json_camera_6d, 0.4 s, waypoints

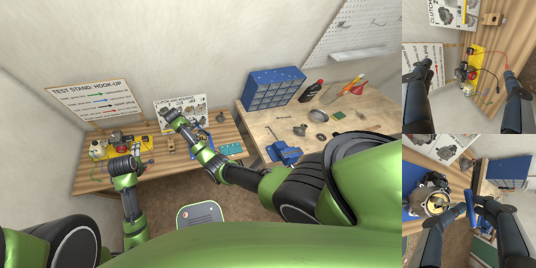R -36 -60 895, 64 -10 76, 47 -73 -50, 11, tips 0 -13 145, 12 15 147, -12 16 147. L -328 120 733, -21 -29 94, 18 93 32, 126, tips 0 75 145, 12 -74 147, -12 -74 147. Base. Head -12 58. Camera 1833, 0 -53 -85
{"right": {"position": [-0.036, -0.060, 0.895], "rotation": [-0.605, -0.676, 0.421, 0.468, -0.729, -0.498], "gripper": 0.011, "thumb": [0.000, -0.013, 0.145], "index": [0.012, 0.015, 0.147], "middle": [-0.012, 0.016, 0.147]}, "left": {"position": [-0.328, 0.120, 0.733], "rotation": [0.962, -0.232, 0.144, 0.176, 0.930, 0.323], "gripper": 0.126, "thumb": [0.000, 0.075, 0.145], "index": [0.012, -0.074, 0.147], "middle": [-0.012, -0.074, 0.147]}, "base": [0.000, 0.000, 0.000], "head": [-0.208, 1.014]}

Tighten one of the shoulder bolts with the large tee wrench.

{"right": {"position": [-0.038, -0.061, 0.890], "rotation": [-0.597, -0.681, 0.423, 0.476, -0.726, -0.496], "gripper": 0.022, "thumb": [0.000, -0.019, 0.145], "index": [0.012, 0.019, 0.147], "middle": [-0.012, 0.020, 0.146]}, "left": {"position": [-0.327, 0.120, 0.732], "rotation": [0.962, -0.232, 0.145, 0.175, 0.930, 0.324], "gripper": 0.126, "thumb": [0.000, 0.075, 0.145], "index": [0.012, -0.074, 0.147], "middle": [-0.012, -0.074, 0.147]}, "base": [0.000, 0.000, 0.000], "head": [-0.208, 1.014]}
